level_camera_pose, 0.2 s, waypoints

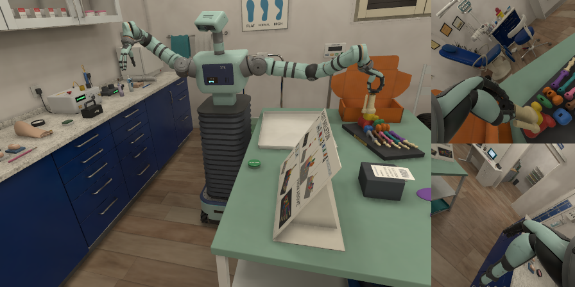R -474 204 1425, 0 100 0, -27 0 -96, 81, tips 13 -10 103, 18 89 104, 3 90 105. L 729 377 1236, 1 100 0, -100 0 -4, 22, tips 13 -22 104, 18 -55 104, 3 -58 105. Base. Camera 600, -3 44 90, 100 8 0
R382551606500600500473500404081t500500500i500500500m500500500 L682594559501600500400500496022t500500500i500500500m500500500 B500500500

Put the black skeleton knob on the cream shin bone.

L682595559500600500400500500007t501483495i499508498m501509498
